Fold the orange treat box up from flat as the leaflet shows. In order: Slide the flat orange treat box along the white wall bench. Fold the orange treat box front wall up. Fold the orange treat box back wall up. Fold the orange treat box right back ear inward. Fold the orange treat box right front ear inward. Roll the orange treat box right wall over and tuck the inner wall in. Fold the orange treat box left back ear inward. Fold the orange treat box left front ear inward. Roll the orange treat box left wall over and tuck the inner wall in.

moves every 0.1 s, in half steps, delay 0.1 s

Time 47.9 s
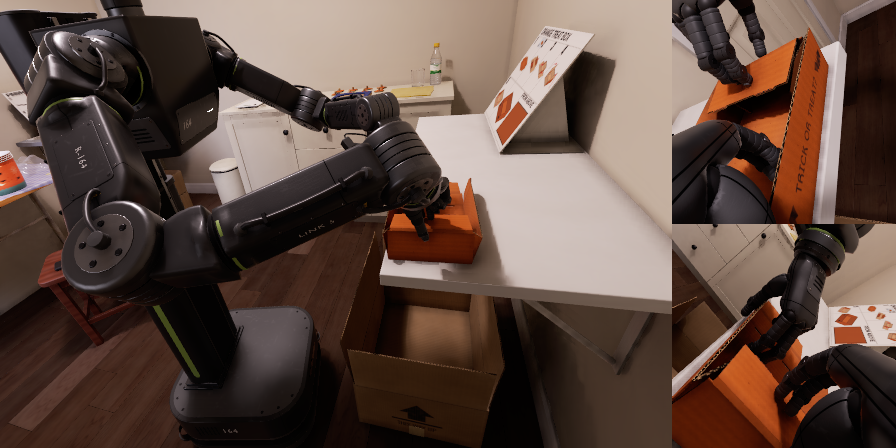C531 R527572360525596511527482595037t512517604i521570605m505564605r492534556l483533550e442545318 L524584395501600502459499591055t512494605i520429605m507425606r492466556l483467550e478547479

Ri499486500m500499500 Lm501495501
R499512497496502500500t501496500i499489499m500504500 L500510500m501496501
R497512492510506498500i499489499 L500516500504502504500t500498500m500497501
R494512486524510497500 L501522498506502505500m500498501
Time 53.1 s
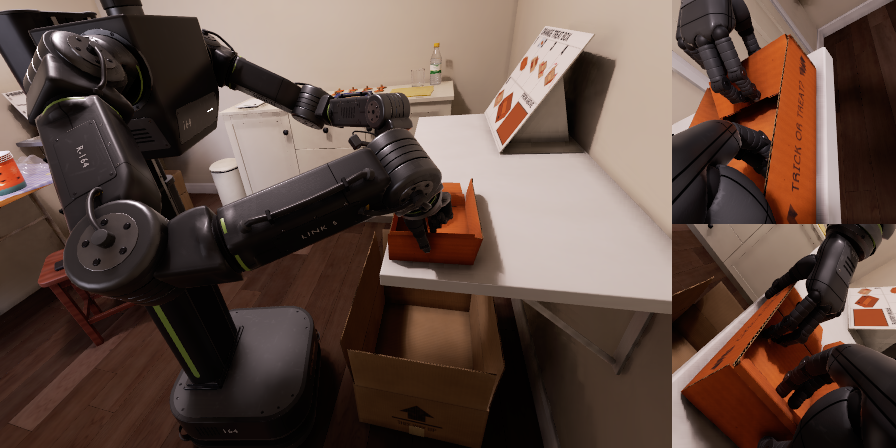C531 R527578357522598499530494595033t513526604i520573605m505572605r492534554l482533549e442545318 L525584395500600503471497596055t513493604i520425605m505427605r492466556l483467550e479545477

R504514493 Lt485499498
R504512493i500493500r500501499 L504530506i499505500
R504510493
Li499505500
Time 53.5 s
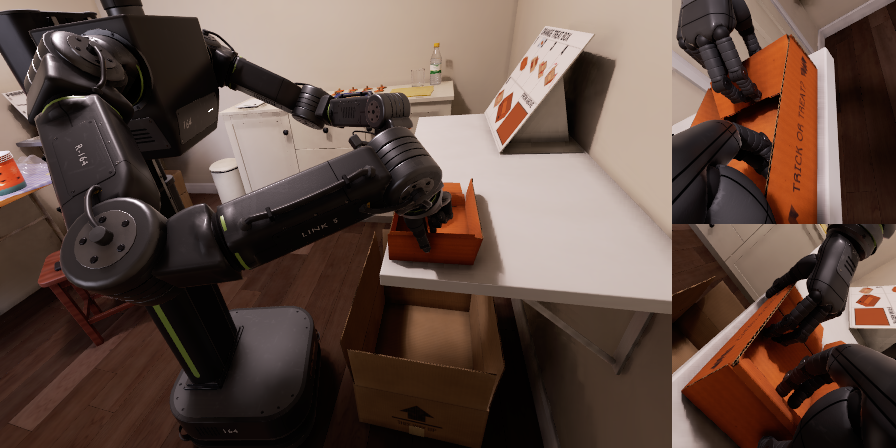C531 R527578357522598498530495595033t513526603i520573605m505572605r492534553l482533548e442544318 L525584395500600502471498596054t513494605i520427605m505427605r492466556l483467550e479545477

R503510495
hold
R504510496 Li500502500
Lt484498498
Li500501500
hold
Lt484497497m504501503
hold
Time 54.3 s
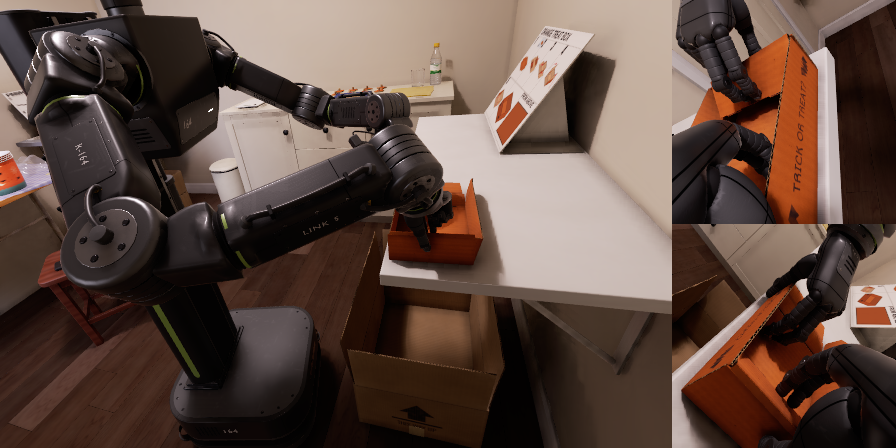C531 R527578357521598498530496595033t513527603i520573605m506572605r492534553l482533548e443544318 L525584395500600502471498596053t513494604i520429605m505428605r492466556l483467550e479545477

Li501500500
R504510497
R504512500
R505512503
R506514505 Lt483497498
R506514505 L497518505504500504500i500499500
L494498504497490501500
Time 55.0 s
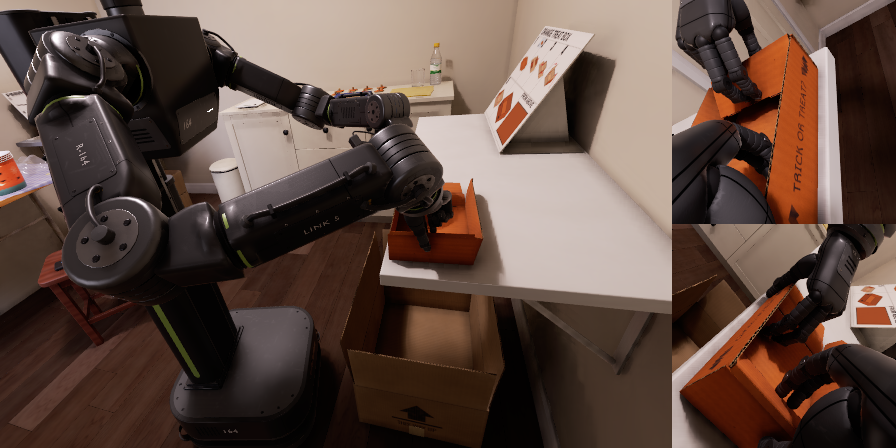C531 R527578357521598498530496595033t513526603i520572605m506571605r492534553l482533548e443544318 L525584395500600502471498596053t513494604i520429605m505428605r492466556l483467550e479545477

L492466503487482498500m503501502
L495426502482478495500
L503404499475478492500t495498499m499500499
L513410500471480487500m497500498
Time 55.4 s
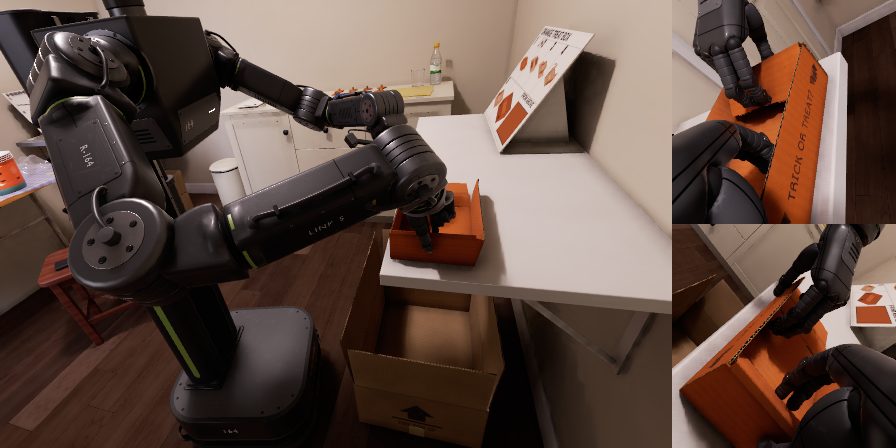C531 R528578358521598498530496595033t514524604i520570605m506570605r492534553l482533548e443544318 L524580395501600497463503593051t499492603i520428605m508428607r492466556l483467550e478547481

L537436498468482484500t502499500
L568460494464484482500t504499501
L593482489465486480500t512502502
L607498482469486482500t512502502
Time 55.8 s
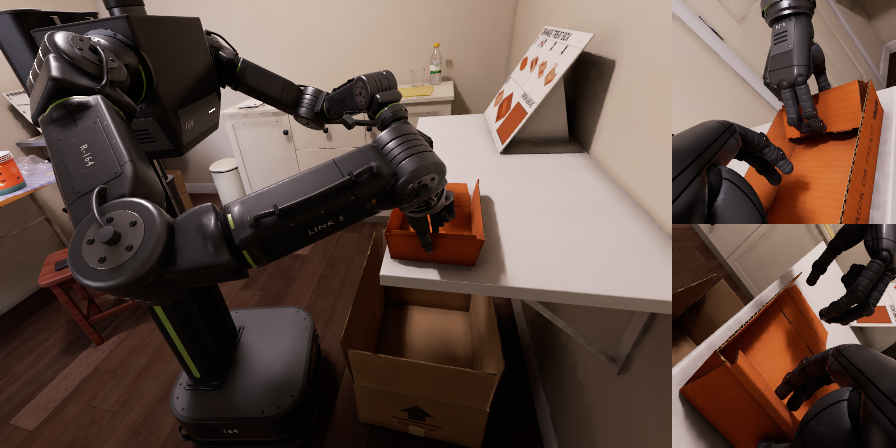C531 R528578358521598497530496595033t513524604i520570605m505570605r492534553l482533548e443544318 L529568394510598481454521586050t500491603i520428605m506428606r492466556l483467550e478547484

L614516479475486483500t510502501
L613530476480484486500
L592546482486486488500
L559562489
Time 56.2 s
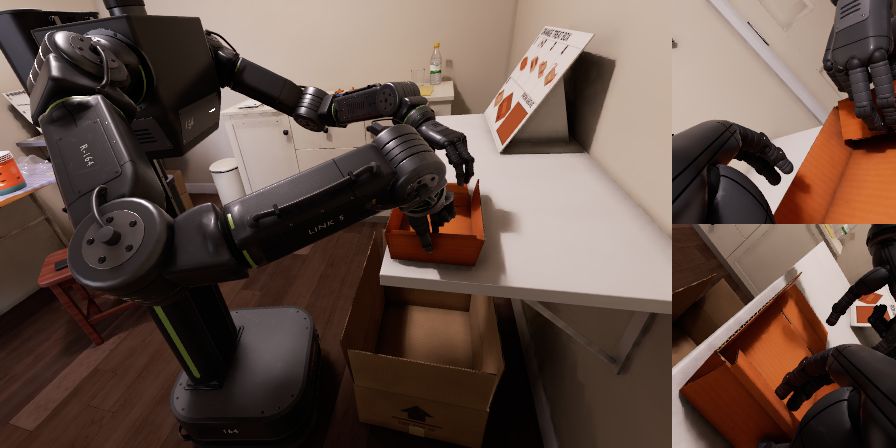C531 R528578358521598497530496595033t513524604i520570605m505570605r492534553l482533548e443544318 L547569390519593467451538578052t512493605i520428605m505428606r492466556l483467550e479546477

L530568497
L513568502
L503558504
L499544502
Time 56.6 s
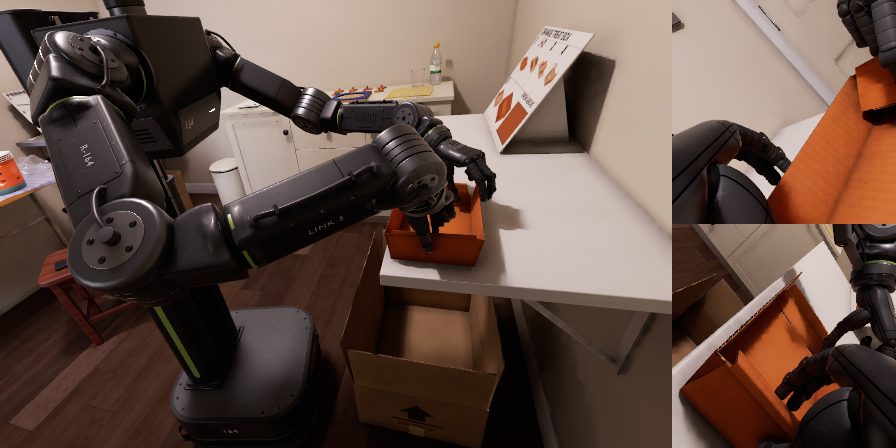C531 R528578358521598497530496595033t513524604i520570605m505570605r492534553l482533548e443544318 L555578388523591465449542575053t513493605i520427605m505428606r492466556l483467550e478546470

L497528501i500502500
L499528502
L499528502i500503500
Li500504500
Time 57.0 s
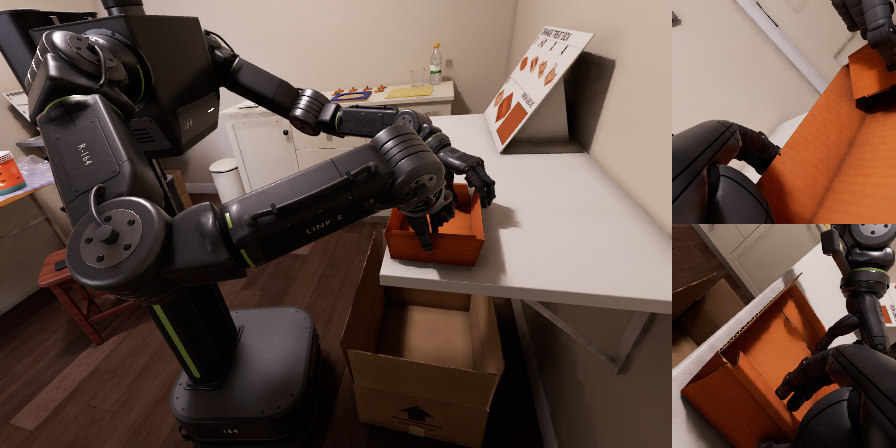C531 R527578358521598497530496595033t513524604i519570605m505570605r492534553l482533548e443544318 L555581388524590465449543575053t513492604i520426605m505428606r491466555l483467550e477547469

Lt500502500
Li500505501r500501500
hold
R498506499502500501500t501503500i500498500m500498500
R495500497510506498500t500499500i500499500m500499500 Lt499502501i500506501r501502501
R490494497518512496500i500501500m500501500 Li501506500
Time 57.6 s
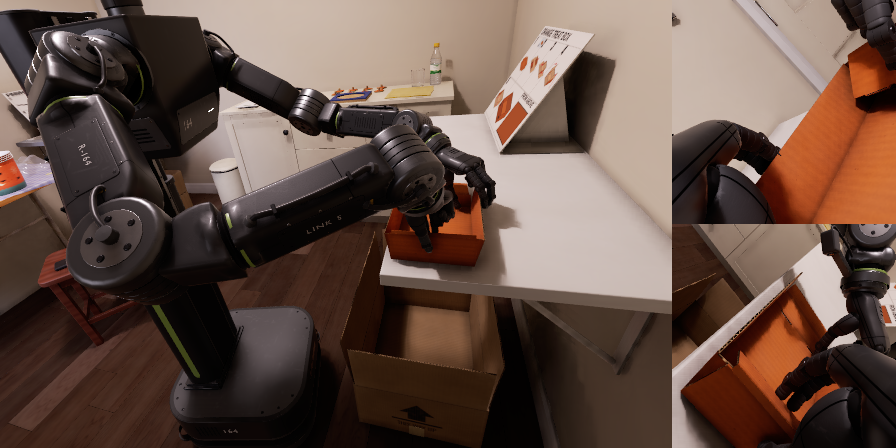C531 R527578358522598497531496595034t513524604i519570605m505570605r492534553l482533548e443544318 L555581388525591466449542575053t513493604i520426605m505428606r491466555l482467550e478546469

R486488497521516495500t500498500i500502500m500502500 Lt499502501
R481486497521522493500t500498500i500503500m500503500
R479486498520528492500t500497500i500503500m500503500 Lt499503500i500505500
R472490502518534491500 Li500505500
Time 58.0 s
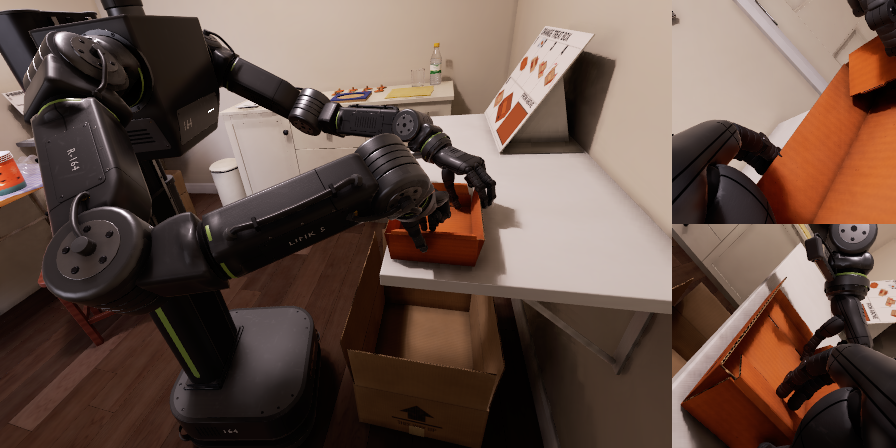C531 R525576357525597505538486592038t512522604i519573605m505572605r492534553l482533548e438545316 L555581388524591466449542575052t513493605i520428605m505428606r492467555l483467550e478546469

R466492505516538490500 Lr500501501
R462494508513542488500
R463494511510544489500 Lr499500501
R468496515506544492500
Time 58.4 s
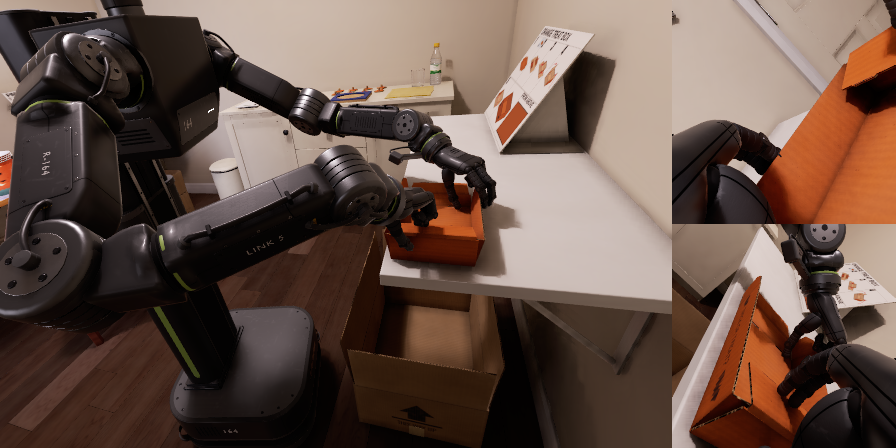C531 R520575358531595507554476580042t512520604i519575605m505574605r492534553l482533548e427544311 L555581388524591466449542575052t513493605i520428605m505428606r492467555l483467550e478546469

R476498517504544496500
R482500518502544496500 Li501505500
R487500516501544498500
R490500515499546497500
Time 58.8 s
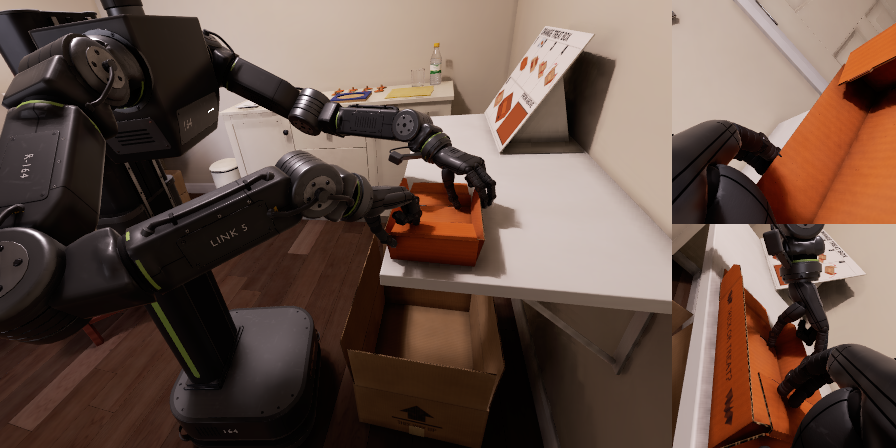C531 R516574360536593502571472564042t512520604i519575605m505574605r492534553l482533548e419545310 L555581388524591466449542575052t513493605i520428605m505428606r491467555l482467551e478546469

R493500514498546499500
R495500515496548498500 L496528503496502498500t499504500
R498500517496550498500 L495528502496504494500
R503502517496552498500 L494528504496508489500t498504500
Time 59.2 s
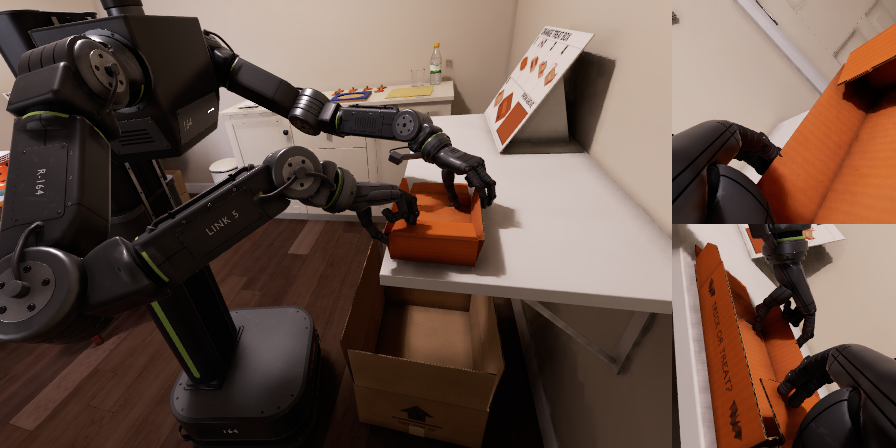C531 R514574362536593492584471545043t512519604i519575605m505574605r492534553l482533548e417554316 L555581388525591466449542575052t513493605i520428605m505428606r491467555l482467551e478546469

R508502520498552499500 L492528503496510487500r501500501
R512504520498546499500 L493528501496510487500
R517504520497534501500t502503500 L493528501494510486500i500504501
R521504513497522501500t502503500 L496528500495508488500t498507500
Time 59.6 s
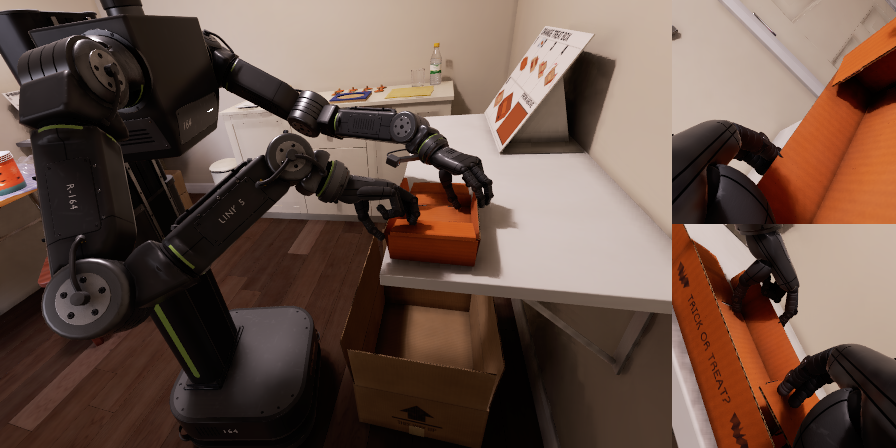C531 R514574364533592482593470521044t512517604i519575605m505574605r492534553l482533548e420564327 L554581388529589464454546576050t513491604i520428605m505428606r492467555l482467550e477548470

R525506504t502503500m500499500 L496528498496506491500r500499502
R525506499m500498500 Lt498509500
Rt501503499m500497500 Li501504500r499499502
Rt500503499i500499500m500497500 Lt498510500
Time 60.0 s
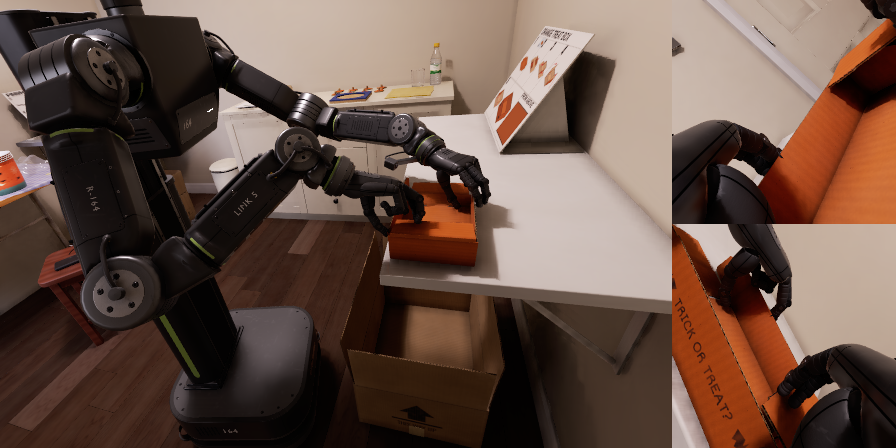C531 R516574366531592478595471513043t513518604i519575605m505573605r492534553l482533548e423567332 L554580389532587461458549576049t513490604i520428606m505428606r492467555l483467551e476549471

Lt498511500
Rt500504499i500497500m500498500
Ri500496500 Lt498512500
Rt500505500i500496500 Lt498512499i500503499
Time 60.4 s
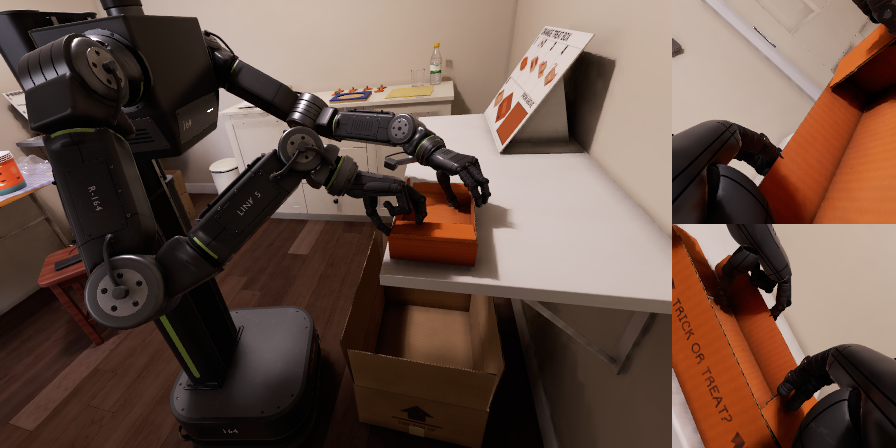C531 R517574365531592478595471512042t513518604i519574605m505570605r492534553l482533548e424567332 L554580389532586461459550576049t513490604i520429606m505428606r492466555l483467551e476549471

Ri500497500 Lt498513499
R509506500
R513508505t500506499 Lt498514500
R519510507
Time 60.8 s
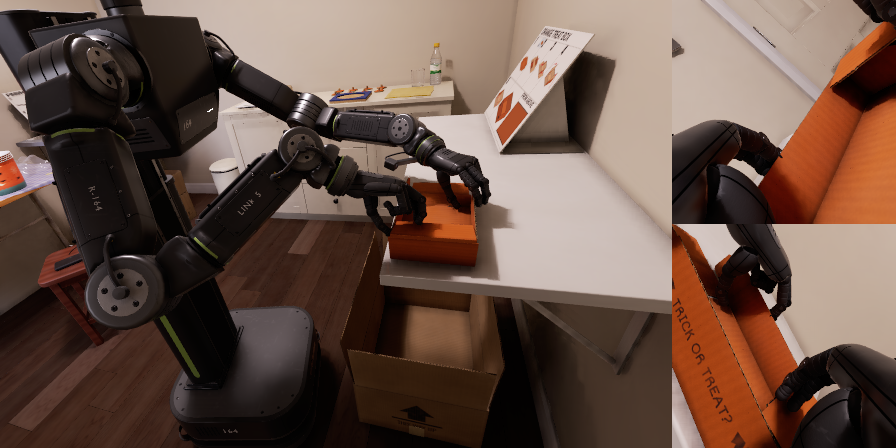C531 R517574365531592478595471512039t513518604i519570605m505569605r492534553l482533548e424567332 L554580389532586461459550576049t513491604i520430605m505428606r492466555l483467551e476549471

R517518506500500504500
R514524503500500509500t501508499m500501500 Lt498515499i501501501
R513530497499500511500t502509499
R511532492498500513500t502509498 Li501501501
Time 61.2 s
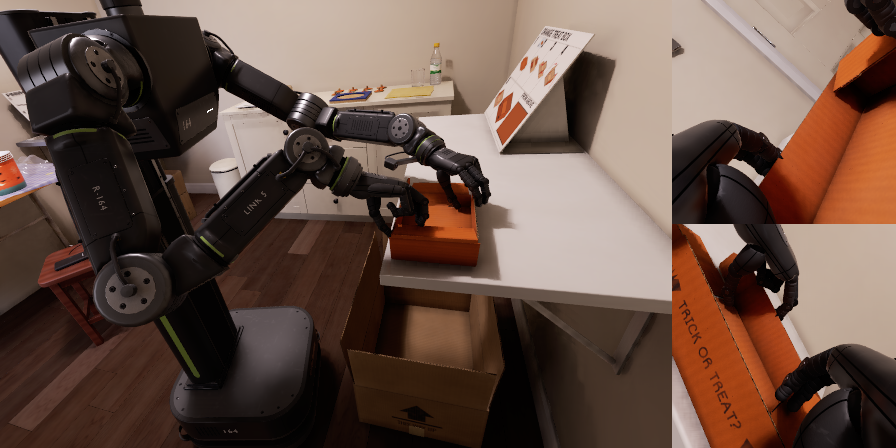C531 R518576366529593477596473512040t512517604i519570605m505570605r492534553l482533548e426568334 L554580389532586461459550576049t512490605i519429605m505428606r492466556l483467551e476549471

R507532486498500513500t502509498 Lt498516498
R505532480498500513500t501509498 Li502502500
R506530479498500513500t501509499m500499501 Lt499517498r500500501
R506530474500502513500t500508499 Lr500501500
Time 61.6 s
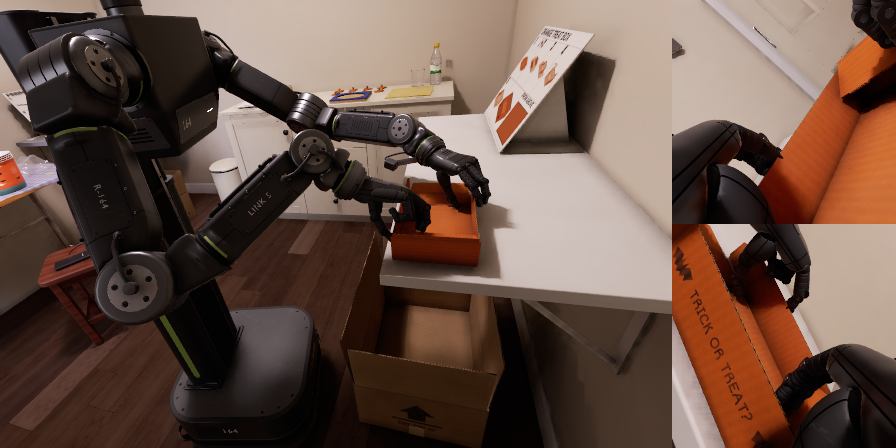C531 R518578366525594477597478513039t514519603i519570605m505572604r492534553l482533548e427567334 L554580389532586461459550576050t512491604i519427606m505428606r491466556l483467551e476549471

R505528471500502513500m499496502 L501528498t499516499
R505528473t498506499 Lt499515498
R505528478499502511500t498504500m498492503 Li502504500
Rm498490503 Lt498514498
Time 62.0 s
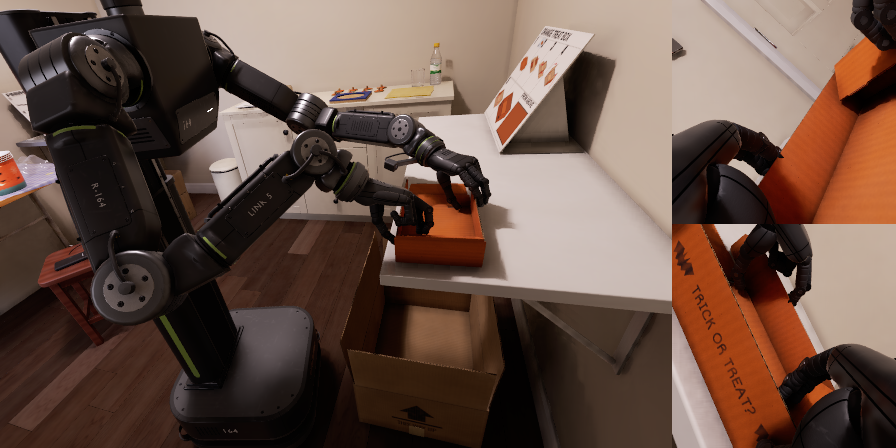C531 R518579364522595476597481514037t514524603i519570605m507577603r492534553l482533548e427566332 L554581388533586461459551576051t514491603i520427605m505428606r491466554l482467550e476549470

Rt498501500m497488503
Rt498500500m497487503 Lt498512499
Rt497499500m497485503 Lt498513498i502505500r501501502
Rt497499500m496484503
Rt497499500m496483502 Lr500501503
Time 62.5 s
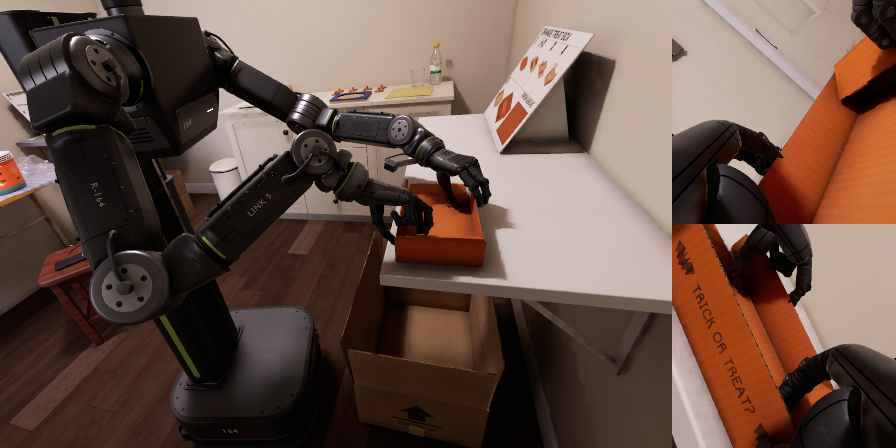C531 R518578364522594476597481514037t514523604i519570605m507576604r492534553l482533548e427566332 L554581388534585460459551576051t514492603i520427605m505428606r491466554l482467550e476550470

Rt498499500m496482502 Lt498511499
R505528485500504509500t498499500m496482501
R508514488503500504500m496481500 L500526500501500503500
R511500496504496497500t499499500m496480500 L500526500501498503500
R513494502504496493500 L500526500501496503500i502505501r500501504e496504507
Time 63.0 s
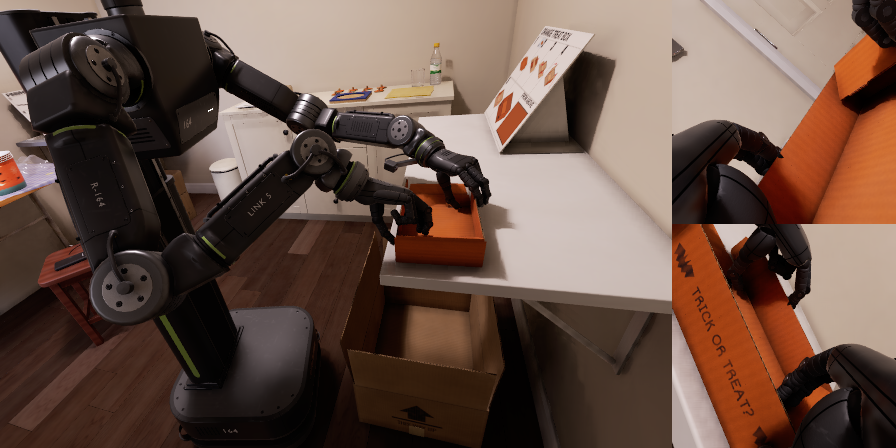C531 R518578364524594476597480515039t512520604i519570605m506574606r492534553l482533548e427566332 L554581388534585461459551576053t513493602i520427605m505428606r492466554l482467550e476550470

R512492508502498492500m497482498
R510494512502500492500 L499526502500498504500t498510500r500501504
R508498515503500495500t500505499m499491496
R507500513502500496500m500498498 Lr500501504
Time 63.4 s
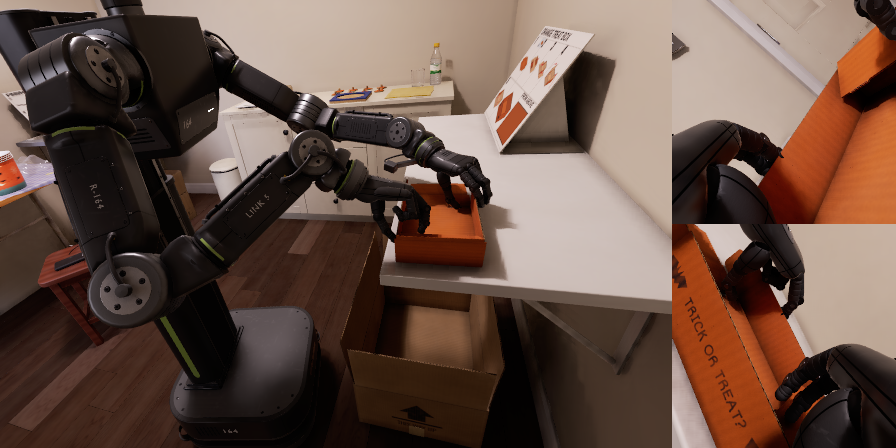C531 R520577365528593478595475517037t512516604i519570605m502561607r492534553l482533548e426566332 L554581388535586462457551575054t513494601i520428606m505428606r492467554l482467550e476550472

Rt501507499m501503499 Li501505500
Rt502508499m501507500
Rt502508499m501508500 Lt497509499r500500504
Rt502509499m501509501
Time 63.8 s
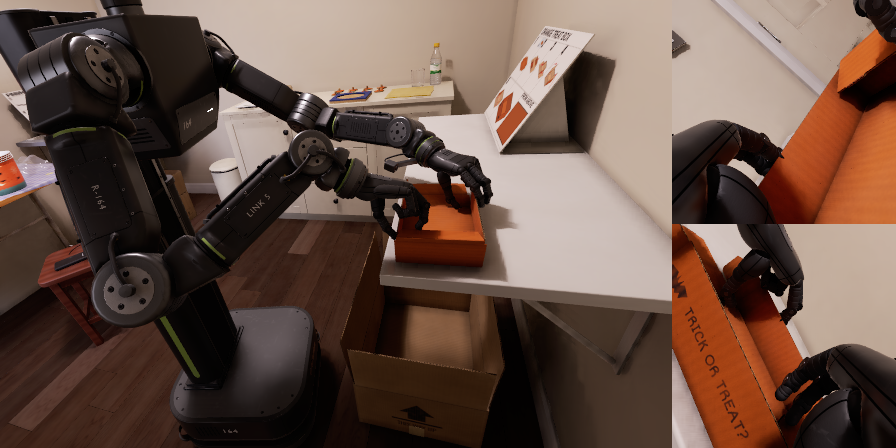C531 R520576366530593479595473517035t511515604i519570605m503557604r492534553l482533548e426567333 L554580388534586462456551574054t513495602i520428606m505428606r492467555l482467551e476549472

Rt502510499m501508501 Li501504499
Rm502506501
Rt503511498
Rm501500500 Li501503500r500499504
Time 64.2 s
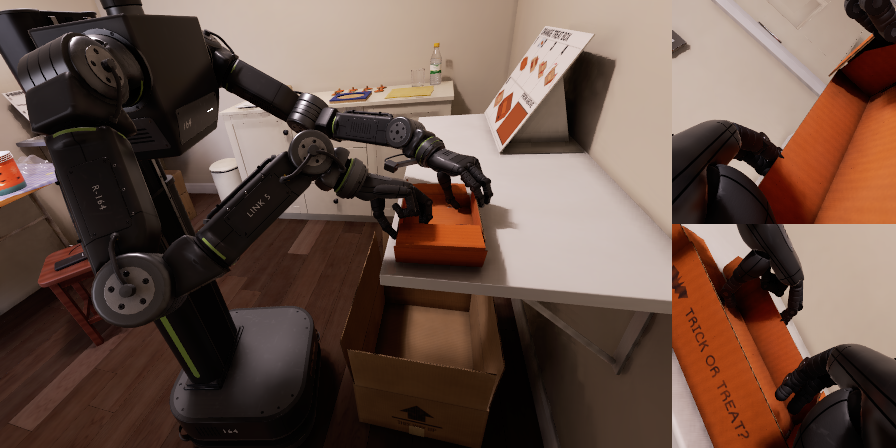C531 R520576366530593479595473517040t511516604i519570605m504567605r492534553l482533548e426567333 L554580388535586462456551574053t513495601i520429605m505428606r492467555l482467550e476549472

Rt503511498 Li501502501
Rt503511498
Rt503512498
R505502498 Li500503500
